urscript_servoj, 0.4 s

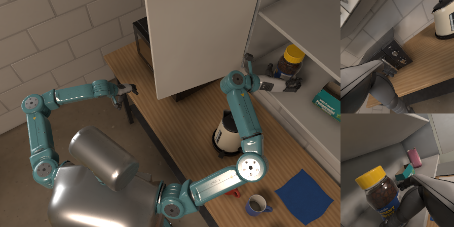R joints 150 55 -119 88 42 -101 151, 523 -546 1480, 83 -44 -34, -46 -89 -1, 96, tips 15 -11 123, 21 103 125, 4 104 126. L joints 99 39 -87 106 -111 66 -135, 519 100 1123, 0 0 -100, -89 45 0, 96, tips 15 12 123, 21 -106 124, 4 -106 125. Torso joints 376. Camera -227 -322 2346, 50 14 -86, 22 -98 -3
servoj([2.6151, 0.9604, -2.0764, 1.5326, 0.7404, -1.7621, 2.6292]) # right
rq_move(0) # right
set_thumb([0.015, -0.011, 0.123]) # right
set_index([0.021, 0.103, 0.125]) # right
set_middle([0.004, 0.104, 0.126]) # right
servoj([1.7202, 0.6770, -1.5235, 1.8526, -1.9329, 1.1591, -2.3529]) # left
rq_move(0) # left
set_thumb([0.015, 0.012, 0.123]) # left
set_index([0.021, -0.106, 0.124]) # left
set_middle([0.004, -0.106, 0.125]) # left
set_torso([0.376])

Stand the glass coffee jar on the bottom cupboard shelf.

servoj([2.4199, 1.0144, -1.7618, 1.5693, 0.5928, -1.8740, 2.5227]) # right
set_index([0.021, 0.105, 0.124]) # right
set_middle([0.004, 0.105, 0.126]) # right
servoj([1.7222, 0.6783, -1.5225, 1.8560, -1.9325, 1.1611, -2.3511]) # left
set_index([0.021, -0.105, 0.124]) # left
